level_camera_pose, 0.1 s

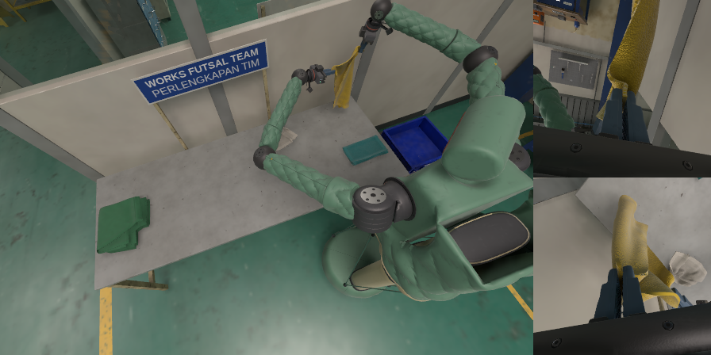R 433 828 1188, -14 98 12, -16 10 -98, 4. L 288 913 1139, 91 18 36, -37 0 93, 3. Base. Camera 2160, -8 88 46, 100 9 0
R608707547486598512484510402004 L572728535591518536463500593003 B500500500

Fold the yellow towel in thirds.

R611708549486598512494511401000 L573726536588533533465500594000
